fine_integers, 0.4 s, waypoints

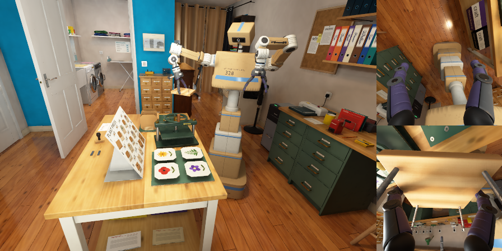R 390 -395 1125, 3 37 -93, -100 8 0, 126, tips 0 -81 142, 0 81 142. L 388 127 1184, 0 0 -100, 0 -100 0, 126, tips 0 75 146, 0 -74 147. Base. Camera 1731 -54 1464, -89 -19 -41, -23 97 5
38986,-39451,112504,-19291,20810,3717,12610,0,-8077,14226,0,8127,14186,38820,12651,118356,-31387,6,23,12610,0,7457,14601,0,-7406,14654,0,0,0

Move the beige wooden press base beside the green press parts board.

39000,-39408,112638,-19298,20807,3720,12610,0,-5712,15001,0,4793,15098,38829,12713,118350,-31397,2,22,12610,0,7457,14601,0,-7406,14654,-8639,-4759,171
